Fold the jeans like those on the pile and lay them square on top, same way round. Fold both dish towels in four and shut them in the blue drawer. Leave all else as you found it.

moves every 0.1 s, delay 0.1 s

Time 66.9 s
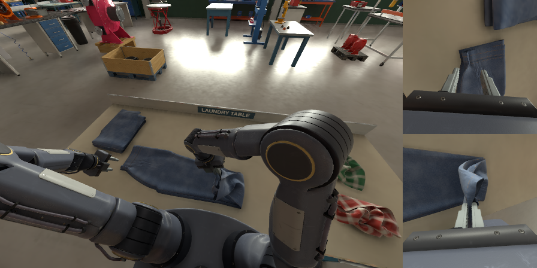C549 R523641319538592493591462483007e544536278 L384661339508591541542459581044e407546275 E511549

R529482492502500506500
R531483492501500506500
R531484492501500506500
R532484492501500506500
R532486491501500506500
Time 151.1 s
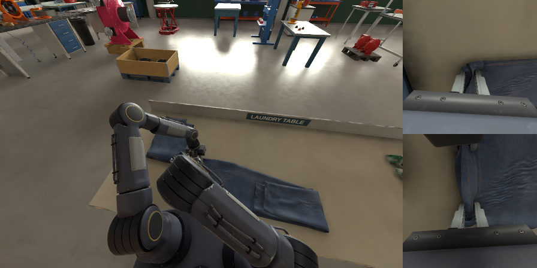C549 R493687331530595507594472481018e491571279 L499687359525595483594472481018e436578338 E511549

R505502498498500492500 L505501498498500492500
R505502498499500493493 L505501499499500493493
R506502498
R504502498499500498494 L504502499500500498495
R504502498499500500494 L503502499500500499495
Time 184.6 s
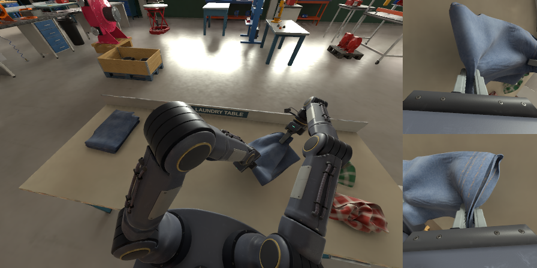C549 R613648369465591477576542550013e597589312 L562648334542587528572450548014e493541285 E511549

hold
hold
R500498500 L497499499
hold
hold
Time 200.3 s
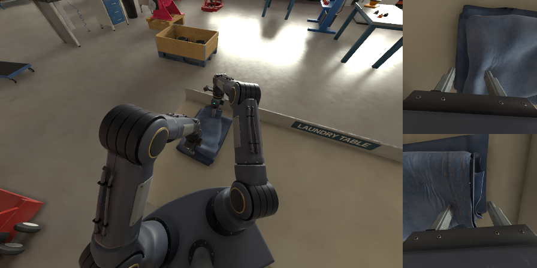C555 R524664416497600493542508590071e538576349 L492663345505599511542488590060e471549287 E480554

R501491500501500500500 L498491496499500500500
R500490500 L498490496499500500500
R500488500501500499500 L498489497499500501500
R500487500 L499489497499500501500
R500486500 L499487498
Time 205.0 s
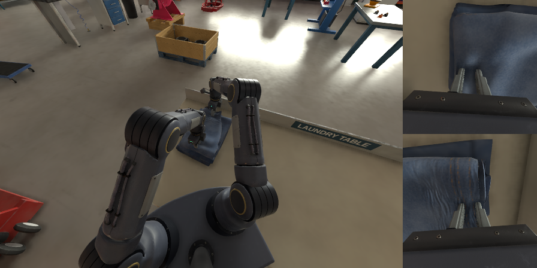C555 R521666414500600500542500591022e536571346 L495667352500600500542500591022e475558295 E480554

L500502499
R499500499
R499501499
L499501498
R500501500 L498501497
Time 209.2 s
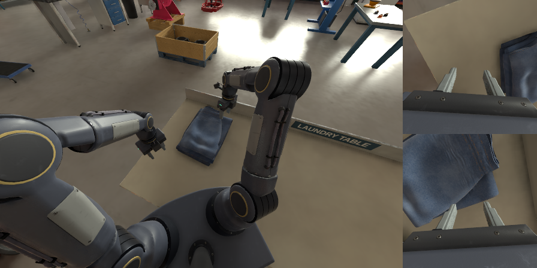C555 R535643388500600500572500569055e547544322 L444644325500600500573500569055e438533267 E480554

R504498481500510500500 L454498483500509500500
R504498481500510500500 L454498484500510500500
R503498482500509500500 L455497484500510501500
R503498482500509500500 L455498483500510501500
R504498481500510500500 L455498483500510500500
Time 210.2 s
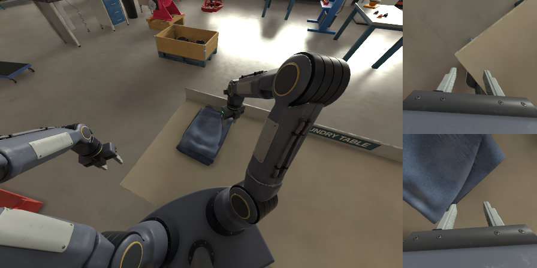C555 R539642370500600500592500540055e552536308 L398642309500600500592499540055e419533252 E480554

R502499490500505500500 L476499491500506500500
R501499495499503500500 L488499495
hold
L500499499
hold
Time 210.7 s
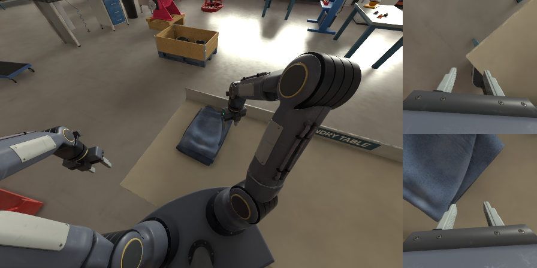C555 R539642367500600500594500535055e553535307 L391642307500600500594499535055e417534251 E480554

hold
R500500499
L501500500
L502500500
hold
L501499499
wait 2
B498498498
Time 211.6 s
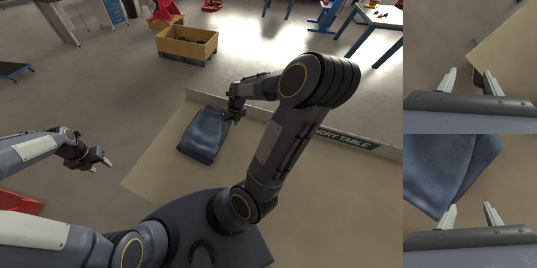C555 R539642367500600500594500535055e553535307 L392642307500600500594500535055e417534251 E480554

B494494490
B487487479
R503499498 B480480468
B473473457
B467467447
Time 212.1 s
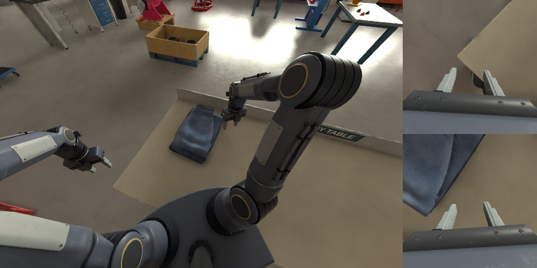C555 R540642367500600500594500535055e553535306 L392642307501600500594499535055e418534251 E480554

B460462438
B456459432
B452456426
B449453422
B447451419
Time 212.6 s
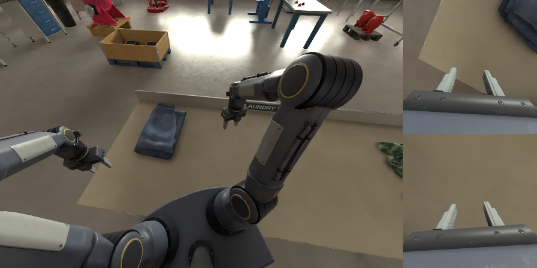C555 R540642367500600500594500535055e553535306 L392642307500600500594499535055e417534251 E480554

B446450416
B447452418
B448453420
B451455425
B453456427
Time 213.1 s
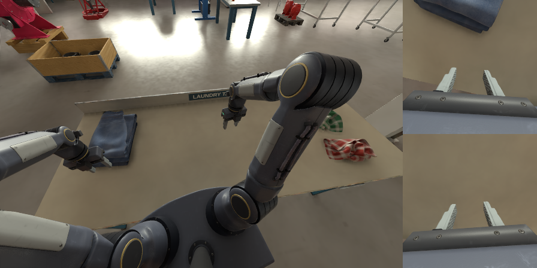C555 R539642367500600499594500535055e553535307 L392642307500600500594500535055e417534251 E480554

B458460434
B464466443
B470471452
B476477463
B483483474
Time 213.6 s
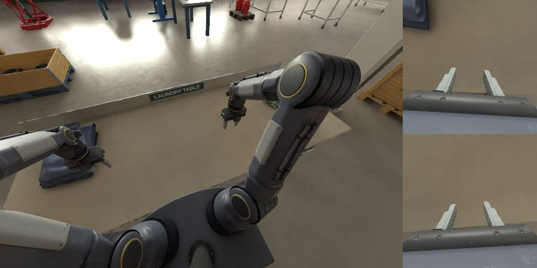C555 R539642367500600500594501535055e552535307 L391642307500600500594500535055e416534252 E480554

B491490485
B497496494
B500495500
B501488501
B500480501
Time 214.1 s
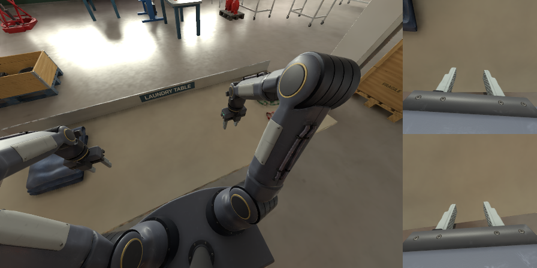C555 R540641368500600500594500535055e554535307 L392642307501600500594499535055e418534252 E480554

B500473500
B500466500
B500459501
B500453501
B500448501
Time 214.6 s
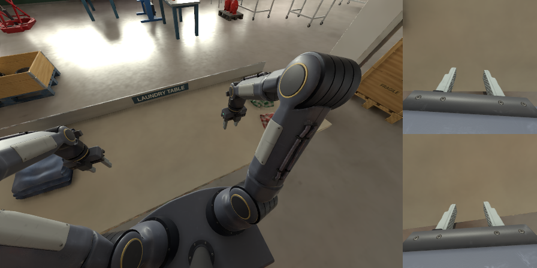C555 R540642367500600500594500535055e553535307 L392642307501600500594499535055e417534252 E480554

B500442501
B500438501
B500434500
B500431500
B500428501
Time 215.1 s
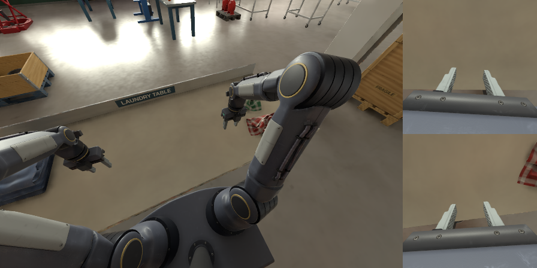C555 R539642367500600500594500535055e553535307 L392642307501600500594499535055e417534252 E480554

B500426501
B500423501
B500423501
B500422501
B500424501
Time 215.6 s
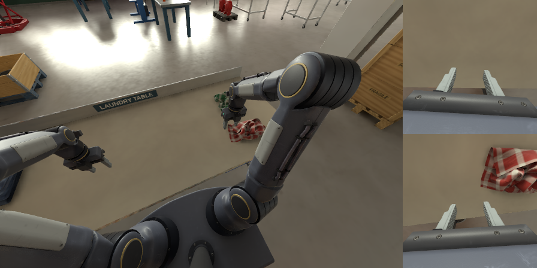C555 R539642367500600500594500535055e553535307 L392642307500600500594499535055e417534252 E480554

B500427501
B500428501
B500431501
B500434501
B500437501
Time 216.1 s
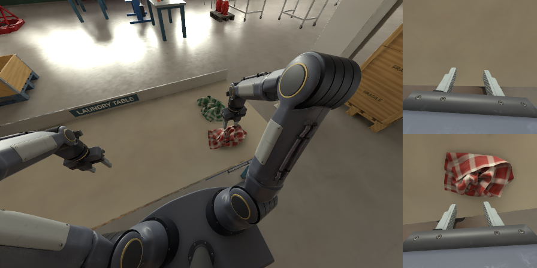C555 R539642367500600500594500535055e553535307 L392642307500600500594500535055e417534251 E480554

B500443500
B500447500
B500453500
B500458501
B500464501
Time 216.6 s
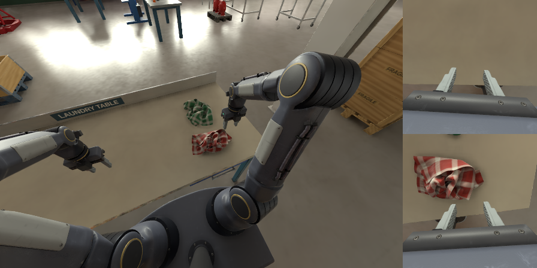C555 R539642367500600499594500535055e552535307 L391642307500600500594500535055e417534251 E480554

B500472500
B500479500
B500487500
B500494500
hold
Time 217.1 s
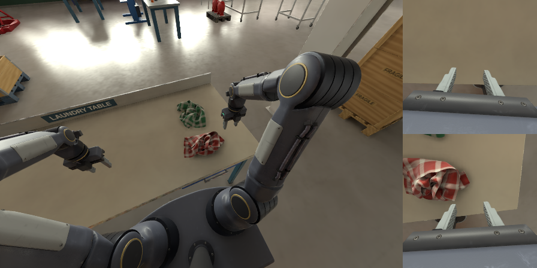C555 R539642367500600499594501535055e552535307 L391642307500600500594500535055e416534251 E480554

hold
hold
hold
E501500
E511503
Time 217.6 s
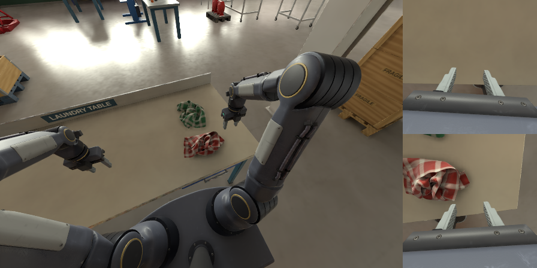C555 R539642367500600500594500535055e553535307 L392642307500600500594500535055e417534252 E480554

E527509
E538513
E533512
hold
hold
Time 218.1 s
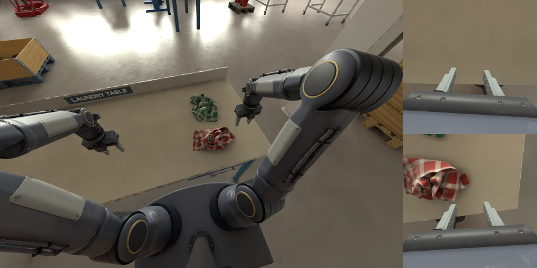C557 R558641361500600500598500521055e562535300 L403641322500600500598499522055e420533264 E488557

hold
hold
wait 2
L512500502500498500500
L525500506500496500497
L540501510500493499500
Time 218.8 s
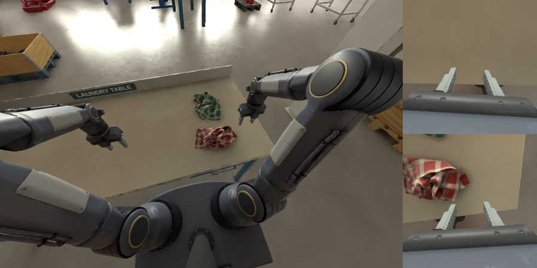C558 R559641361500600500598500520055e563534299 L407641324501600500597499522055e422533266 E488557

L547503511501492499500
L551505512501491499500
L550506512501491499500
L548507512501491498500
L547509511501491498497
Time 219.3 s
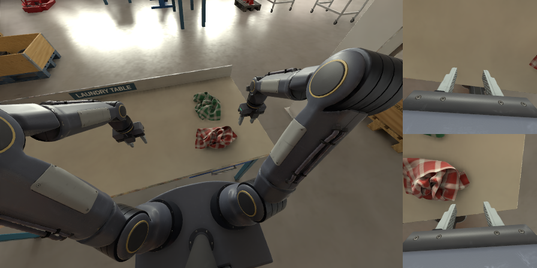C558 R559641361500600500598500520055e563534299 L431643331501600501593498537052e429532273 E488557

L545511511500491499500
L544512511501491499500
L543514510501491499500
L541514509501491499500
L540516509501491498500
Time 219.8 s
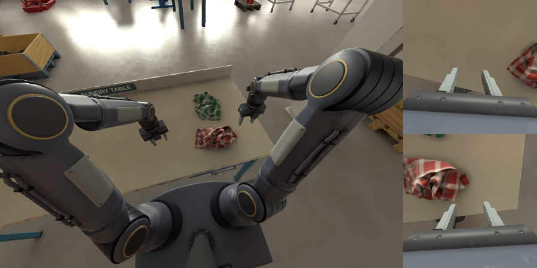C558 R559641361500600500598500520055e563534299 L453650337503600502586497551049e442535283 E488557

L539516510501491498497
L537517510501491499500
L536518509500492499496
L534519508501492499500
L533520508501492499500
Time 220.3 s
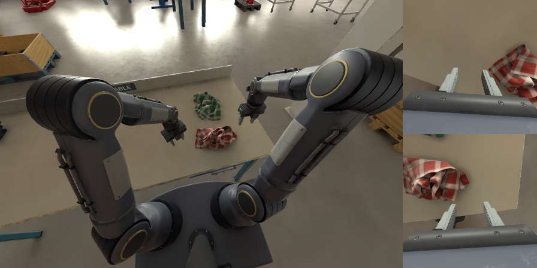C558 R559641361500600500598500520055e563534299 L473659342504600503577495564045e457541293 E488557

L532522507501495499500
L530527507
L529533507
L525536506
L520531504
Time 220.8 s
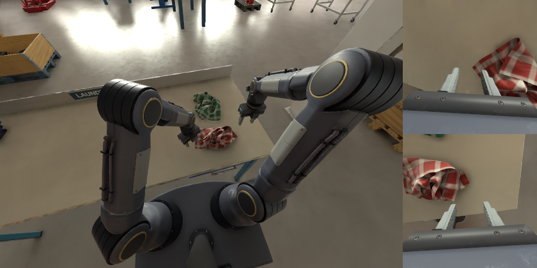C558 R559641361500600500598500520055e563534299 L489674347504600504573494569045e470553303 E488557

L513521502
L506511501
L501503500
hold
hold
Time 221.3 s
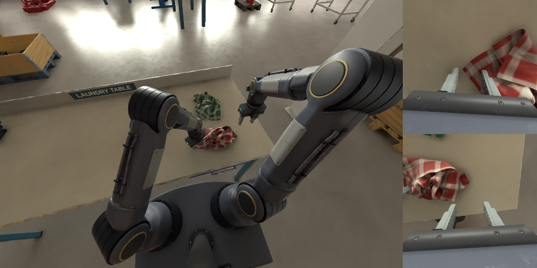C558 R559641361500600500598500520055e563534299 L494682348505600505573494568045e474557306 E488557

hold
hold
L498499499
hold
hold
L499499499
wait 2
L499500499
L500501499
L500502499
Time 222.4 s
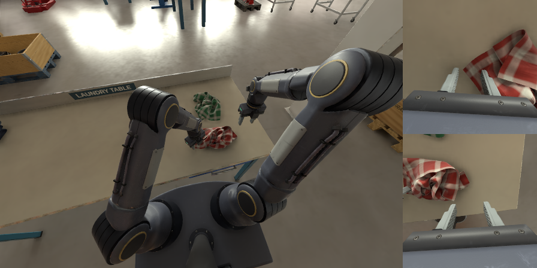C558 R559641361500600500598500520055e563534299 L493682348504600505573494568045e474557306 E488557

L500503499
L499503499
L499502499
L499502499
L500502499
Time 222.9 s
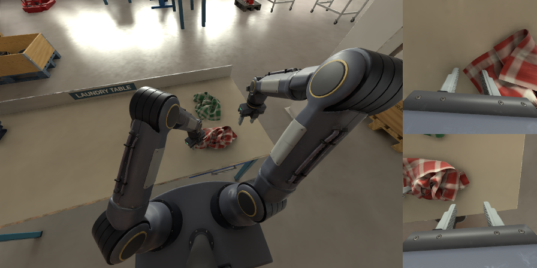C558 R559641361500600500598500520055e563534299 L493683348504600505573494568045e474558307 E488557

L500502499
L500502500
L499502499
L499502499
L499502499
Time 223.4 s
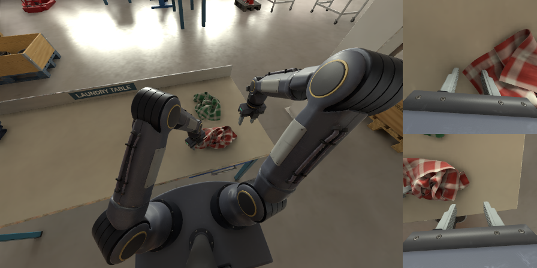C558 R559641361500600500598500520055e563534299 L493685348504600505573494568045e474559307 E488557

L500502499500500500492
L500501500
L501500500501500499488
L502500501
L502500501501500499495
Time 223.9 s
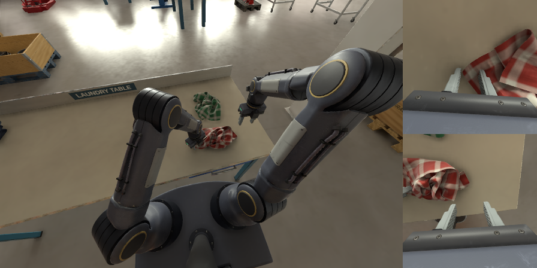C558 R559641361500600500598500520055e563534299 L494685348505600505573493568034e474560308 E488557

L502501501501500499500
L501501501501500499496
L502501502501500498500
L502501502501500498496
L502501502502500498500
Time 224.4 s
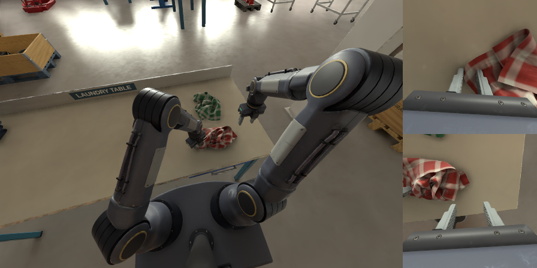C558 R559641361500600500598500520055e563535299 L494686349506600506572492568021e474560308 E488557

L502501501502500498496
L503501501503500497500
L502501501503500497496
L502501501503500497500
L501501501503500497496
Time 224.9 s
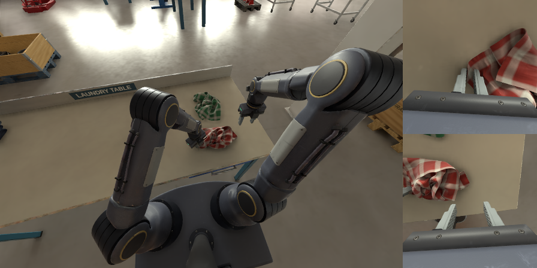C558 R559641361500600500598500520055e563534299 L496685350510599509572487568014e472560309 E488557

L502501502504500495500
L504501503505500494495
L504501504506500494500
L501500501505500495495
L501500501
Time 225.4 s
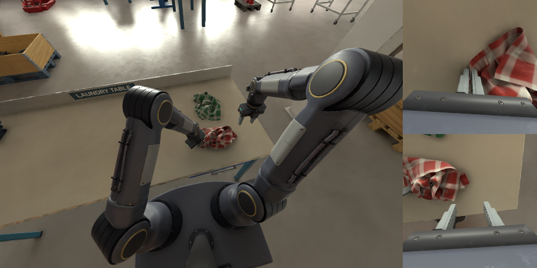C558 R559641361500600500598500520055e563535299 L496685351517597516571477567002e467559310 E488557

hold
hold
L501501500
hold
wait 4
R499499499500498500500 L499489499499502501500
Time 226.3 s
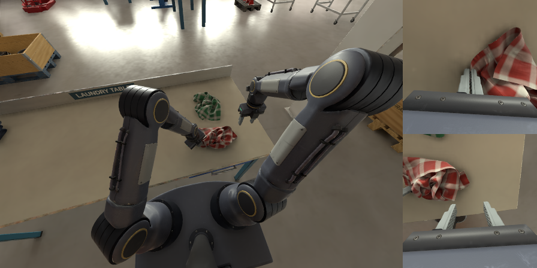C558 R559641361500600500598500520055e563534299 L497685351518597517570475566002e467559310 E488557

R500498499500496500500 L498476498498504504500
R500496499500494500500 L496462497496506506500
R500495498501493500500 L495453496494507508500
R499495499501492500500 L493449496493508509500
R499496499500492500500 L492451496493509509500
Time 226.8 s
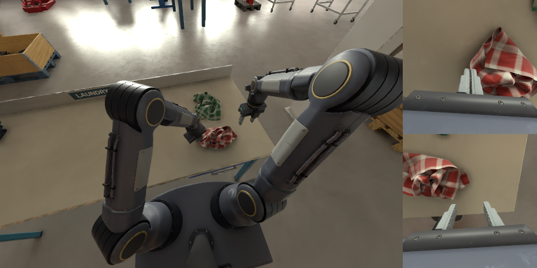C558 R559640361500600500595500531055e563534298 L495667350510599508579487560002e467549300 E488557

R499495499500492500500 L491454496495510508500
R498495499501491501500 L492457497497510506500
R497494498502489504500 L492459498501512502500
R496494499502488506500 L492461499504515499500
R495493499503488506500 L491462499506516497500
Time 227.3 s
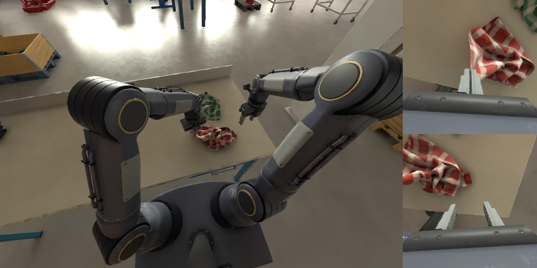C558 R558637361495600501588504547055e566534296 L491645349503600505590495542002e460540290 E488557

R493493499503488506500 L490463499507516497500
R492493497503488506500 L488465499507516497500
R491493497502487506500 L488466500506516497500
R491493497502487506500 L486466500506515497500
R491492498503488506500 L486466500506515496500
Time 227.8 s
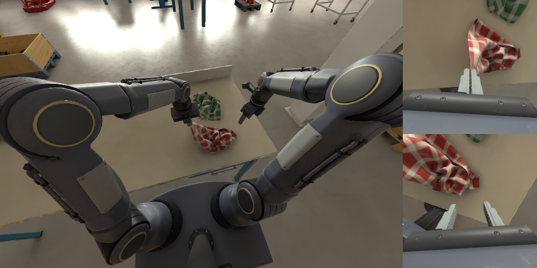C558 R554634360483599503574510566055e569534293 L486626350512598515598486514002e446533279 E488557

R490492497503488506500 L486466499506516496500
R489492497502488506500 L486467499506516497500
R488492497502487506500 L485467499507516497500
R489492497503487506500 L485467499507516497500
R489492497503487506500 L485468499506516497500
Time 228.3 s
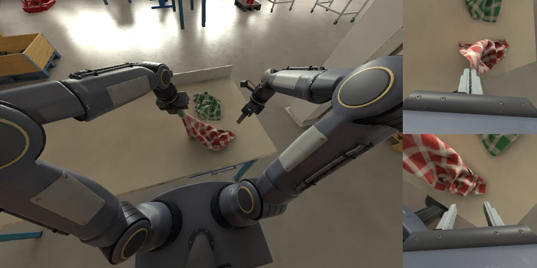C558 R549630360472596503556514581055e570533291 L478609350523595521597480484002e434530269 E488557

R489493497502488506500 L486468499506516497500
R489493497503489507500 L487468499507515497500
R489493497504489507500 L487467498508514498500
R489493497505490508500 L486467498510514499500
R488493497505491508500 L486467499511514500500
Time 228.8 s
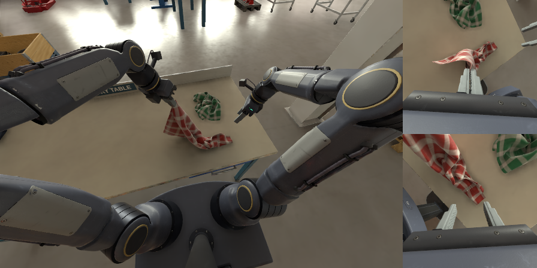C558 R544627359460592502537514592055e572534290 L471593350533591526588481457002e426530261 E488557

R487493497506491509500 L486467499511514501500
R487493497506491509500 L486467499511514501500
R487493498505492508500 L486468499510514500500
R486493498505492508500 L486468499510514500500
R486493497506491509500 L485467499511513500500
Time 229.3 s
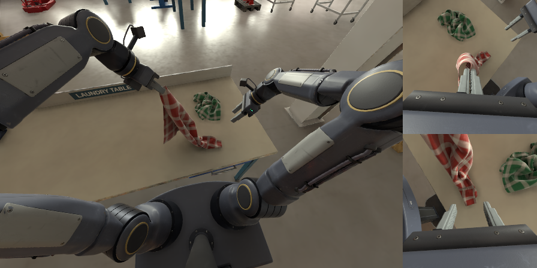C558 R537624358447585503521510597055e573534289 L464576350539585534574492433002e423530254 E488557

R485493496506491509500 L485467498511513501500
R486493497506491508500 L486468497511513501500
R485493497505491508500 L486468498511514500500
R484494497505491509500 L485468498511514500500
R484494497506491509500 L485469498511514500500
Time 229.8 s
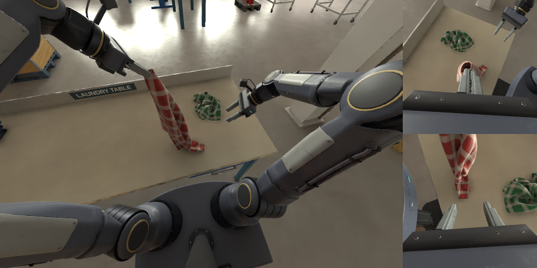C558 R530620357434575501504502600055e574534290 L457560349548579539556507418002e421531250 E488557

R483493496506491509500 L485468498511514500500
R483492496506491508500 L485469497511514500500
R483493496505491508500 L485469497511513500500
R484494496505492509500 L485469497511513500500
R483494496506491509500 L485469497511514501500
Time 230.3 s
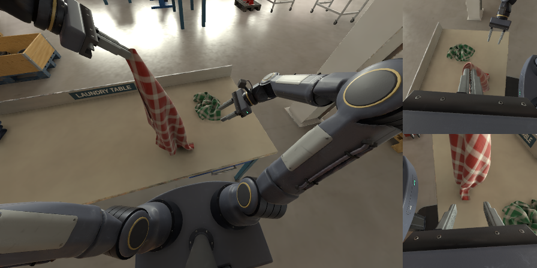C558 R521617355424564497488491599055e574535293 L449544348557571541535525410002e420531251 E488557

R483494496506492508500 L485472497510513501500
R486494497504493507500 L488477498508510500500
R490496497503495505500 L491483497506508500500
L496491498504505500500
R499499498
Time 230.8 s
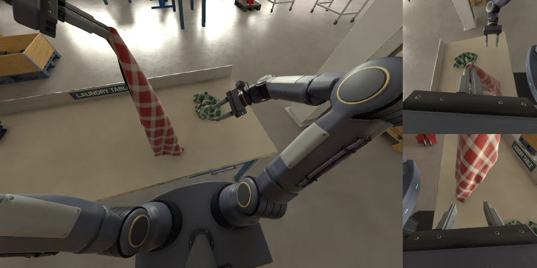C558 R515615354418557492479482596055e574537296 L444534348564566540519537409002e419532256 E488557

hold
R500499499
hold
hold
hold
